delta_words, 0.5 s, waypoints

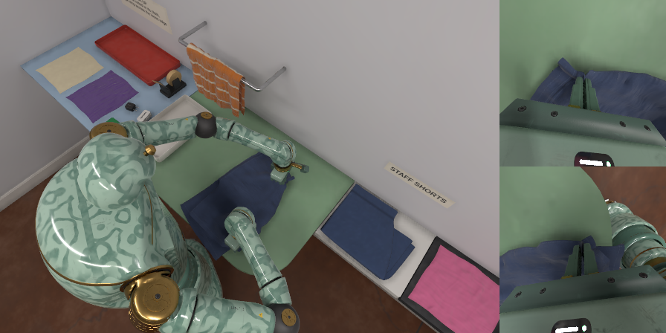R -35 1065 309, 0 100 -1, -65 -1 -76, 7. L 130 1079 569, 9 100 -1, -53 4 -85, 3. Base. Camera 1129, 0 86 51, 100 1 0

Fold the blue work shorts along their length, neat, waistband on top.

R left 13 up 60 away 15 cw 2 close 2 L left 11 up 42 away 11 tipaway 2 cw 2 tipright 8 open 2 B500500500
